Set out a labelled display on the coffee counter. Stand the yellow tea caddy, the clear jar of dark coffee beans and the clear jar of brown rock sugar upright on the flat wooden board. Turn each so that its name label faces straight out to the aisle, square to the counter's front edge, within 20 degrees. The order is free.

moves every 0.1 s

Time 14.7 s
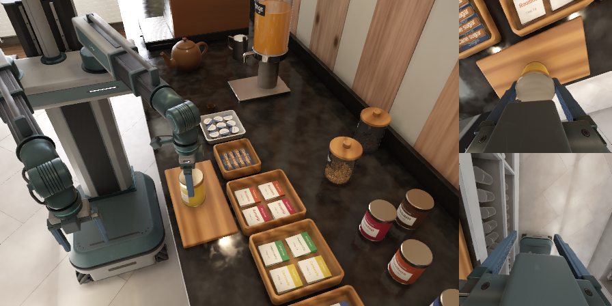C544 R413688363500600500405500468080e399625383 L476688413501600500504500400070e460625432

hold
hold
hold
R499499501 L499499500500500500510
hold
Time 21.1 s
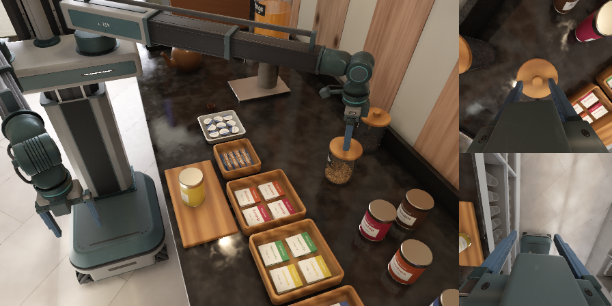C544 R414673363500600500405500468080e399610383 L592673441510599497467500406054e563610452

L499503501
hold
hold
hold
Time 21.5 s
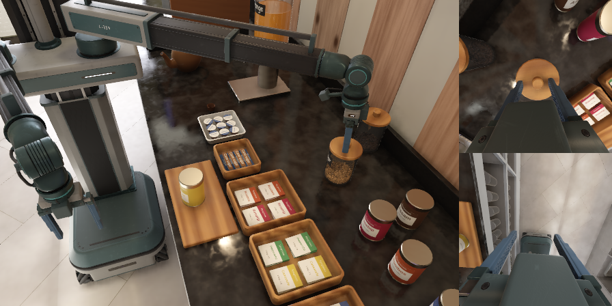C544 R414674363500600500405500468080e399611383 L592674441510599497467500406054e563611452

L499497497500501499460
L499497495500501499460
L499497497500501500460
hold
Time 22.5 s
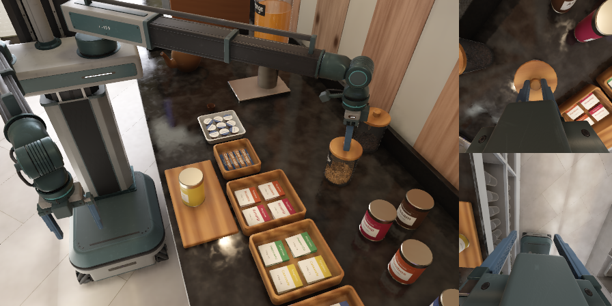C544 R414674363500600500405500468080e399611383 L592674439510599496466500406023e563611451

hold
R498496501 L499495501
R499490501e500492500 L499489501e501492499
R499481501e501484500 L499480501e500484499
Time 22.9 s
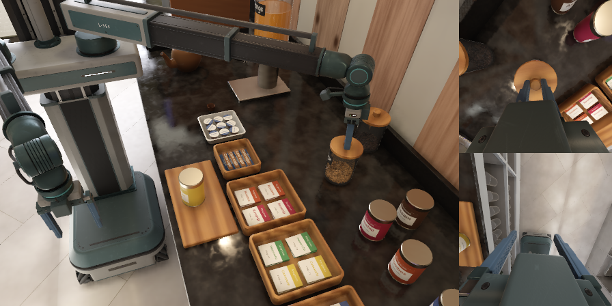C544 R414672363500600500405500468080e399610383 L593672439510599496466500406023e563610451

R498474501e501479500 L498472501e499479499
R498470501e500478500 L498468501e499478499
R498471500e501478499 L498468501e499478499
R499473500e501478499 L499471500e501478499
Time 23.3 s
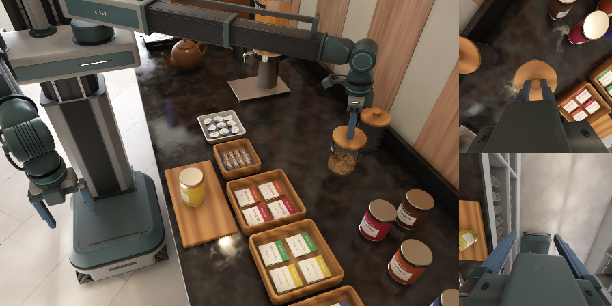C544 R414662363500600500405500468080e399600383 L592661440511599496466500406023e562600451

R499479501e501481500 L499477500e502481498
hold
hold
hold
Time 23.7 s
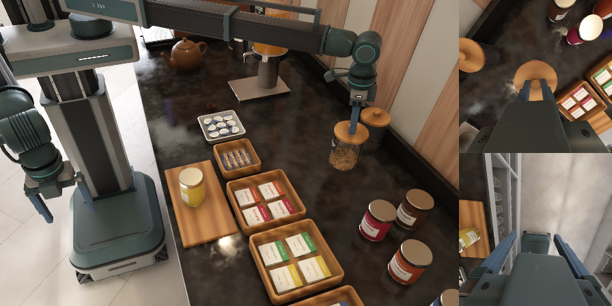C544 R414658363500600500405500468080e399595383 L593658439510599496466500406023e563595451

hold
hold
L484496495501497500500
L469496489501495500500
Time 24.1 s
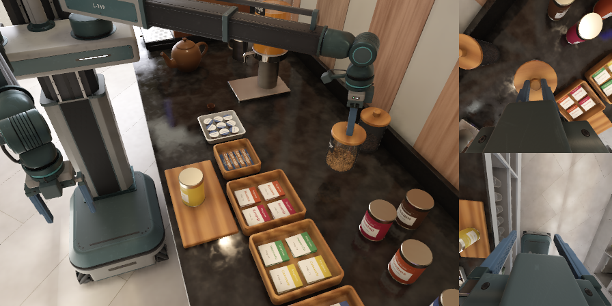C544 R414658363500600500405500468080e399595383 L589658438510599497469500405023e561595450

L455496482500493499500
R498498500 L448496478500492500500
L445496477500492500500
L445497477500491500500
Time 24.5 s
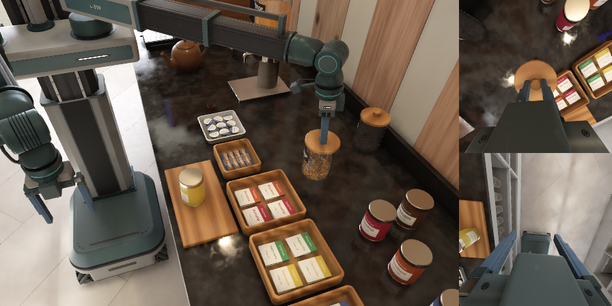C544 R414658363500600500405500468080e399595383 L567658428511599498480501402023e540595442

L445497477500491500500
L444497477500491501500
L445497477500491501500
L445497477499492500500
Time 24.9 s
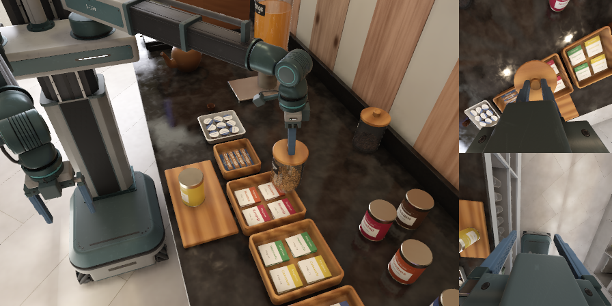C544 R414658363500600500405500468080e399595383 L543658417511599500494501400023e518595432

L445497477499492500500
L445497477500491500500
L446497477500491500500
L444497477500491500500
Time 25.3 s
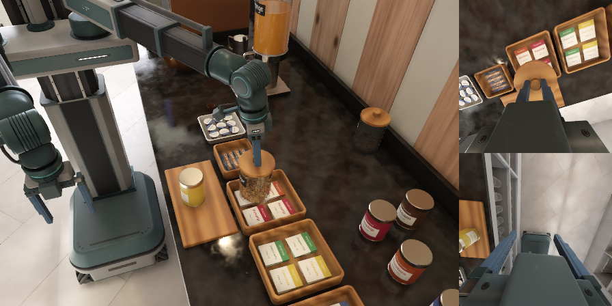C544 R414658363500600500405500468080e399595383 L519658406511599501508500400023e496595424

L445497477500491501500
L445497477500492501500
L451497479500493500500
L458497483500493500500
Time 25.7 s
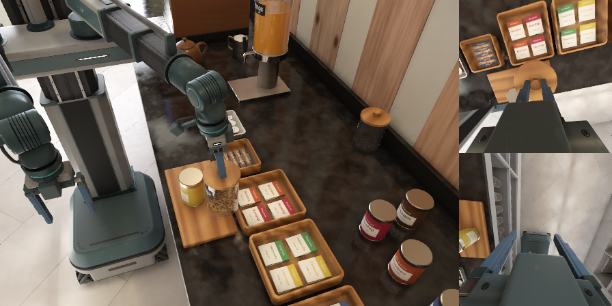C544 R414658363500600500405500468080e399595383 L497657396511599503520501402023e476595415

L469497488499495500500
L480497493499497500500
L488497496
L494497498
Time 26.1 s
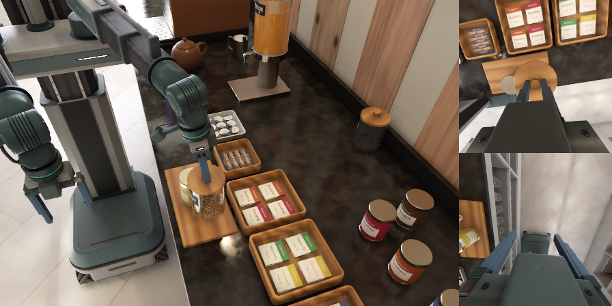C544 R414658363500600500405500468080e399595383 L489657393510599503524500403023e468595412

L497497500
hold
hold
hold
R499501501 L499500501500499500500
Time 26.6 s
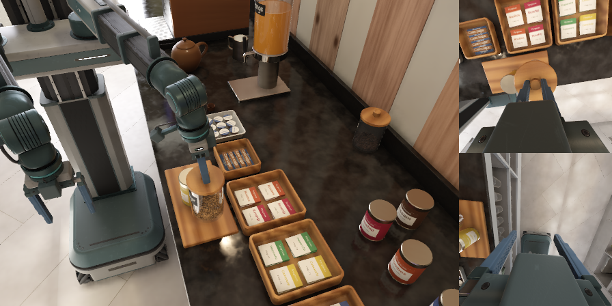C544 R414658363500600500405500468080e399595383 L489658393510599503524500403023e468595411

R499507501e500509500 L499506501e501509498
R499516501e500516500 L499514501500500500500e501516498
R499522501e500521500 L499521500e501521499
R499523501e500522500 L499522500e501522499
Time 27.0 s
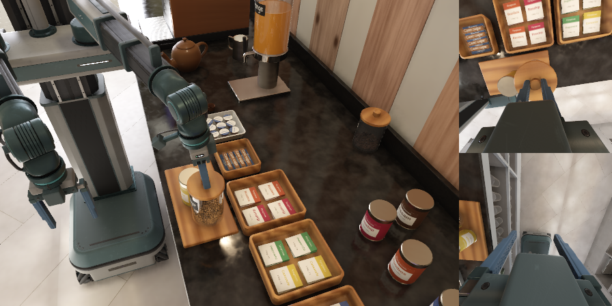C544 R414664363500600500405500468080e399601383 L489664393510599503525500403023e468601411

R499521501e500522500 L499520501e500522499
R499515501e500517500 L499513501e500517499
L499504501e500507499
Le500501499
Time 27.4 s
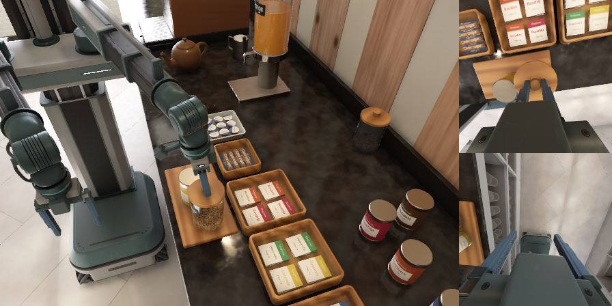C544 R414671363500600500405500468080e399608383 L489670393510599503525500403023e468608411

hold
hold
L499498500500500500531
L499499501
hold
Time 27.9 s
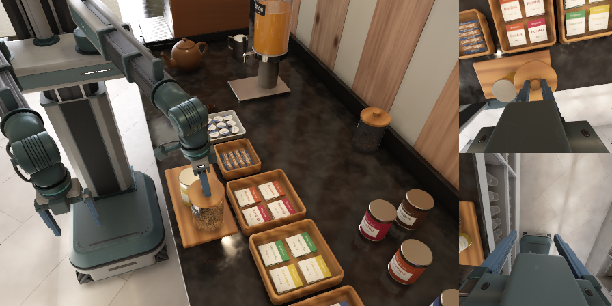C544 R414671363500600500405500468080e399608383 L489670393510599503525501403023e468608411

hold
hold
hold
hold
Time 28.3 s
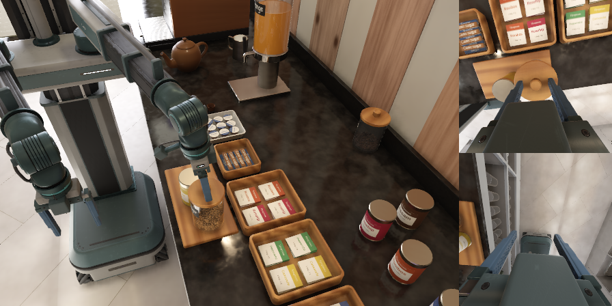C544 R414671363500600500405500468080e399608383 L489671393510599503525501403053e468608411

hold
R499498501 L499497500
R499493501e500494500 L499492500e500494499
R499485501e500487500 L499485501e500487499
R499480501e500482500 L499480502e500482500
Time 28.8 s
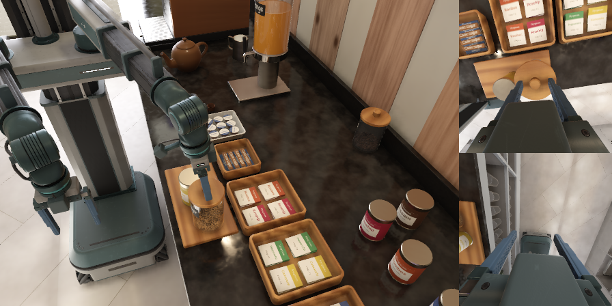C544 R414668363500600500405500468080e399605383 L489668393510599503525501403054e468605411

R499481501e500483499 L499481501e501483500
R499488501e500490499 L499488501e500490500
hold
R499499500
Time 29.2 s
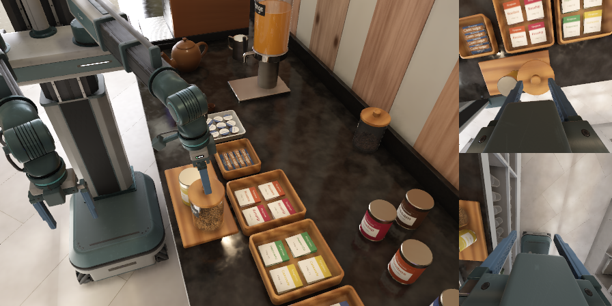C544 R414663363500600500405500468080e399601383 L489663393510599503525501403054e468601411

hold
hold
L513498509500502499500
L529498518499505497500
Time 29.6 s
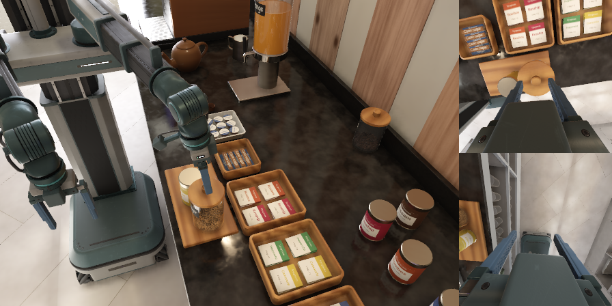C544 R413664363500600500405500468080e399601383 L491663394511599503523501403054e469601412

L543497527500507496500
L549497532501508496500
L553497534500509495500
L553496534500509495500
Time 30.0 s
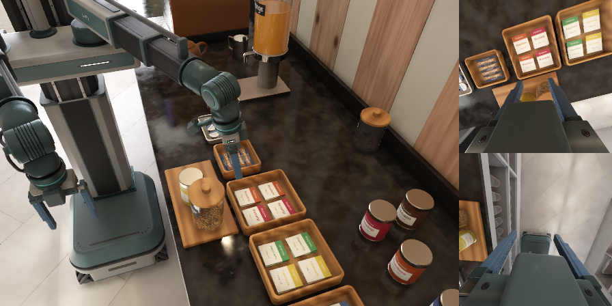C544 R414664363500600500405500469080e399601383 L512663407517599501512500401054e484601424

L554496534501509495500
L554495534500509495500
L552495534500509495500
L552495534500508494500
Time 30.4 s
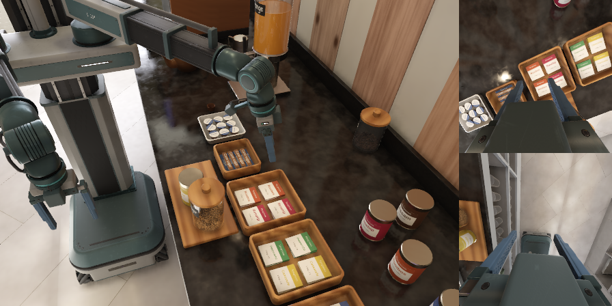C544 R414664363500600500405500468080e399601383 L536662422523597499497500400054e501601438

L553495533500508494500
L553495533500509495500
L553495533499509495500
L552495533499509495500
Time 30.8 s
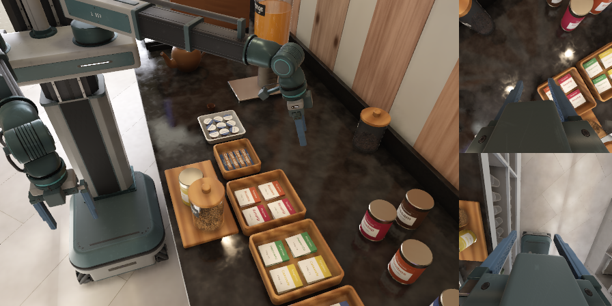C544 R414664363500600500405500468080e399601383 L560661437530595495484499401054e519601452

L552494533499509495500
L552494532499508495500
L552494533499508495500
L553493533498509494500
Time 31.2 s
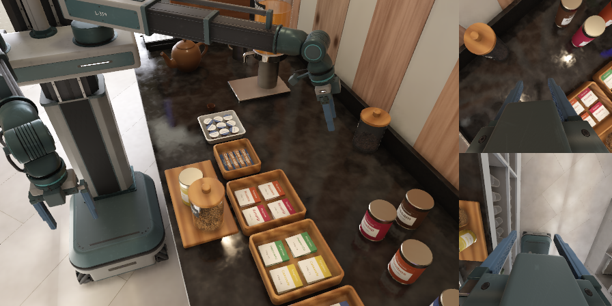C544 R414664363500600500405500468080e399601383 L584659451535593489471500404054e538601467

L552493533498509494500
L551493533498509495500
L552493532498509495500
L552493532498508495500
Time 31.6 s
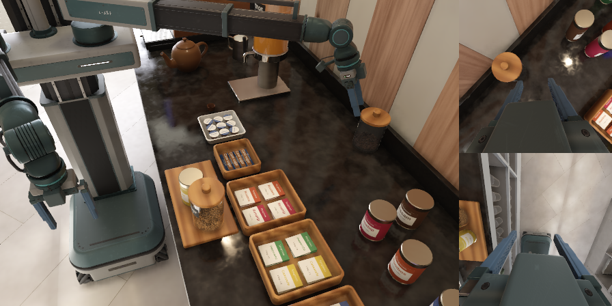C544 R414664363500600500405500468080e399601383 L607657466540590481458500409054e558601483

L546493530498507496500
L539494525498507497500
L528494518499505497500
L518495513499503498500
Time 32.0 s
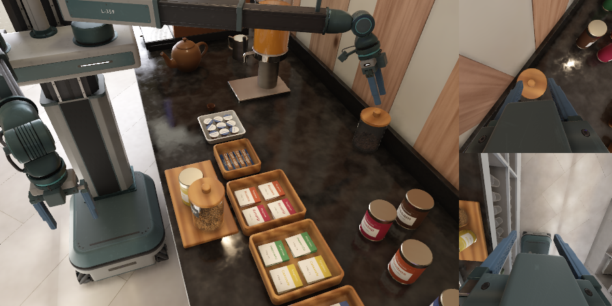C544 R414664363500600500405500468080e399601383 L625656477542587475449500414054e574601496

L509496507
L504496504500501499500
hold
hold
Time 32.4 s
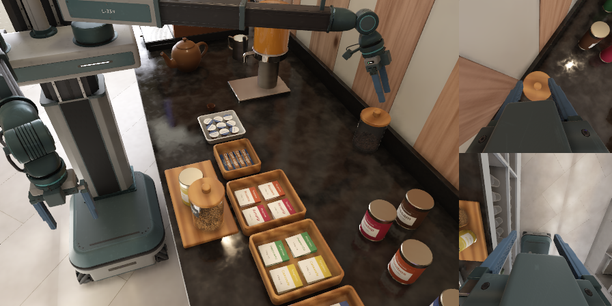C544 R414664363500600500405500468080e399601383 L628656478542587474447500415054e577601498

hold
R499501501 L499499501
R499507501e501509500 L499506501e501509500
R499515501e501516500 L499514500e501516500
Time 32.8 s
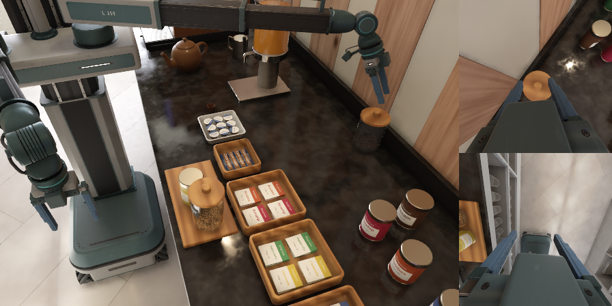C544 R414666363500600500405500468080e399602383 L628658479542587474447500415054e577602498

R499522501e500521500 L498521500e502521499
R499526501e500522500 L498525500e503522498
R498527501e500522500 L499525501e504522498
R498526500e500522500 L499523501e502522500
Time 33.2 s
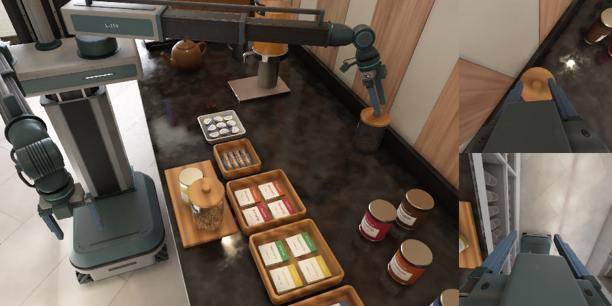C544 R414676363500600500405500468080e399612383 L628669478541588475447500415054e577612497

R499522500e501522500 L498518501e498522502
R499513500e501515500 L498509501e497515502
L499501501
hold
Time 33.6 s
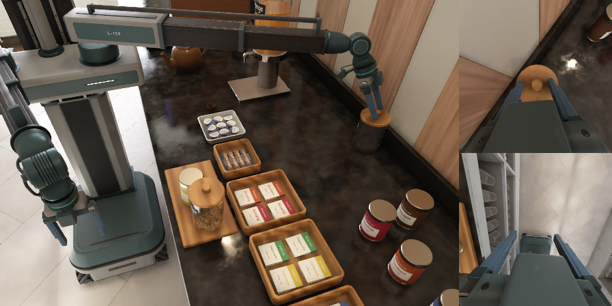C544 R414681363500600500405500468080e399618383 L628673478542587474447500415054e576618498

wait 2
L499497500500500500460
L498497501500500500460
L498497501500500500460
hold
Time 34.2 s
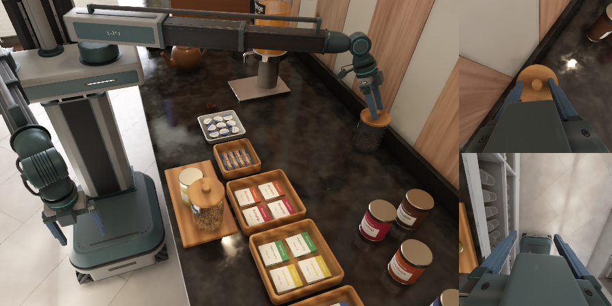C544 R414681363500600500405500468080e399618383 L628673478542587474447500415054e576618498

hold
L499497500500500500460
L499497500500500500467
L499497501
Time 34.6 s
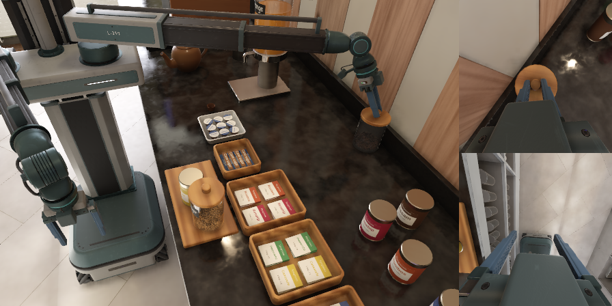C544 R414681363500600500405500468080e399618383 L628673478542587474447500415022e577618498

hold
hold
hold
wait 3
R499497501 L499496501
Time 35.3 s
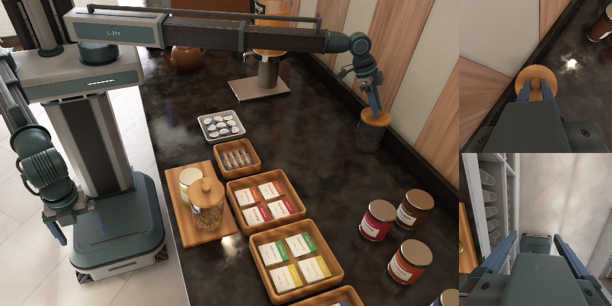C544 R414681363500600500405500468080e399618383 L628673478542587474447500415022e577618498

R499492501e500494501 L499491501e501494501
R499484501e500486500 L499482501e500486501
R498476501e500480500 L498474501e499480501
R498472501e500478500 L498469501e497478502
